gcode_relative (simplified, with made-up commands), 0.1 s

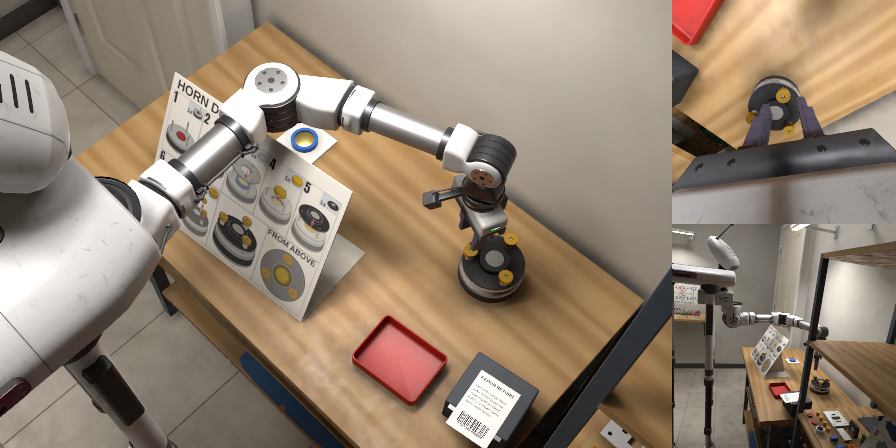R 745 -298 950, 1 1 -100, 41 91 1, 36. Base. Camera 62 -655 2195, 36 37 -85, 70 -72 -1

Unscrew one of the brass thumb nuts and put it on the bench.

G91 G1 X0.5 Y-1.1 Z-8.9
